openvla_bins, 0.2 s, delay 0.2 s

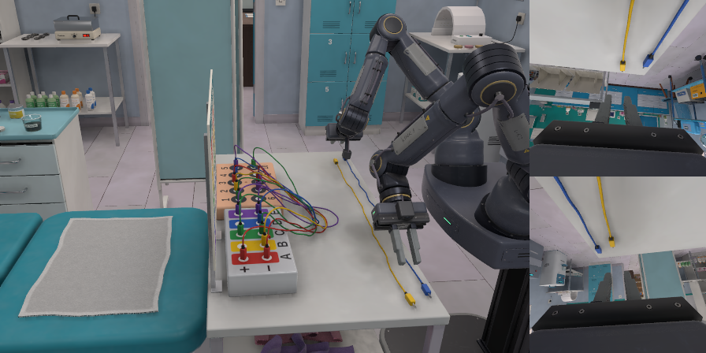R 247 -123 1615, -7 20 98, -100 1 -7, 22. L 303 172 999, 7 88 -47, 99 -2 10, 22. Base. Camera 672, 1 -90 -43

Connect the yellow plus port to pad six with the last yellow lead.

128 134 133 128 128 128 51 129 135 130 128 128 128 51 128 128 128
